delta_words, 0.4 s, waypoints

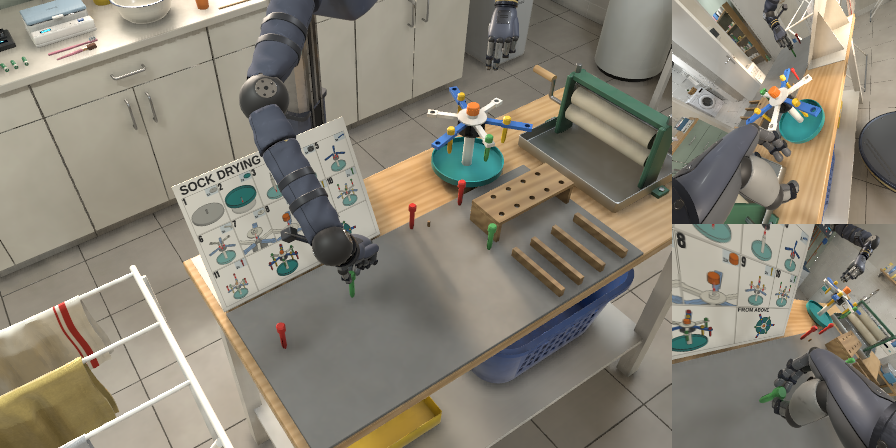R -21 1030 880, 0 100 0, 41 0 91, 12, tips 15 32 124, 24 59 125, 7 59 125, -10 40 64, -21 40 58. L 376 922 1524, 0 100 0, 22 0 98, 35, tips 15 -22 124, 23 -72 125, 6 -72 125, -10 -40 66, -21 -39 60. Base. Camera 1984, -4 71 71, 100 5 0

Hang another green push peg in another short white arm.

R right 39 up 34 away 86 ccw 15 close 12t501510497i499496499m500496498r500500495l501501497 L away 1t500500500i500500500m500500500r500500500l500500500 B500500500
